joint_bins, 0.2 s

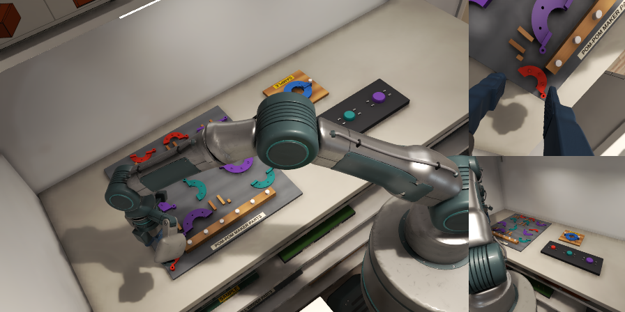R joints -50 52 70 7 69 -62, 421 509 66, -20 -7 -98, -92 -33 21, 64. Torso joints 145. Base. Camera -142 602 1074, 54 -31 -78, -60 -79 -11

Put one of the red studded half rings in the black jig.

130 126 133 137 122 161 182 128 128 128 128
